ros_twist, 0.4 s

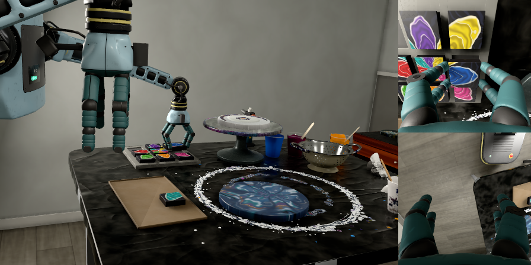R 319 -428 308, 0 0 -100, 0 100 0, 112, tips 19 -66 131, 19 66 131, -19 66 131, -19 -66 131. L 504 477 48, 0 0 -100, 97 25 0, 51, tips 19 34 130, 19 -34 131, -19 -33 131, -19 34 131. Base. Camera 365 -987 440, 15 96 -23, 99 -14 6

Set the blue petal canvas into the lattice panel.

right_twist: {linear: {x: 0.000, y: 0.000, z: 0.000}, angular: {x: 0.00, y: 0.00, z: 0.00}}
right_gripper: {position: 0.112}
right_thumb: {thumb_x: 0.000, thumb_y: 0.000, thumb_z: 0.000}
right_index: {index_x: 0.000, index_y: 0.000, index_z: 0.000}
right_middle: {middle_x: 0.000, middle_y: 0.000, middle_z: 0.000}
right_ring: {ring_x: 0.000, ring_y: 0.000, ring_z: 0.000}
left_twist: {linear: {x: 0.003, y: 0.004, z: -0.017}, angular: {x: 0.00, y: 0.00, z: 0.00}}
left_gripper: {position: 0.036}
left_thumb: {thumb_x: 0.000, thumb_y: 0.000, thumb_z: 0.000}
left_index: {index_x: 0.000, index_y: 0.000, index_z: 0.000}
left_middle: {middle_x: 0.000, middle_y: 0.000, middle_z: 0.000}
left_ring: {ring_x: 0.000, ring_y: 0.000, ring_z: 0.000}
cmd_vel: {linear: {x: 0.000, y: 0.000}, angular: {z: 0.000}}
